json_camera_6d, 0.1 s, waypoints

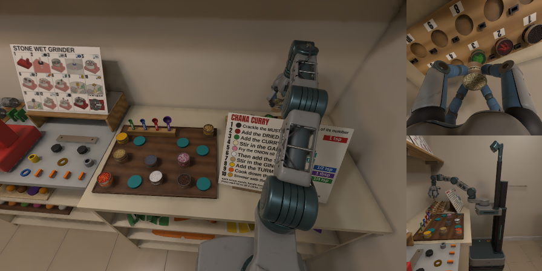R 365 -160 887, 3 57 82, -35 -76 54, 46, tips 0 -32 157, 33 0 157, 0 33 157, -31 0 157. Base. Head 5 48. Camera 1566, 0 -67 -74
{"arm": {"position": [0.365, -0.160, 0.887], "rotation": [-0.938, 0.303, -0.171, -0.346, -0.765, 0.544], "gripper": 0.046, "thumb": [0.000, -0.032, 0.157], "index": [0.033, 0.000, 0.157], "middle": [0.000, 0.033, 0.157], "ring": [-0.031, 0.000, 0.157]}, "base": [0.000, 0.000, 0.000], "head": [0.089, 0.837]}

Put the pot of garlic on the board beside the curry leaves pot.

{"arm": {"position": [0.425, -0.145, 0.907], "rotation": [-0.948, 0.282, -0.147, -0.315, -0.772, 0.553], "gripper": 0.031, "thumb": [0.000, -0.018, 0.152], "index": [0.012, 0.000, 0.148], "middle": [0.000, 0.011, 0.148], "ring": [-0.010, 0.000, 0.148]}, "base": [0.000, 0.000, 0.000], "head": [0.087, 0.836]}
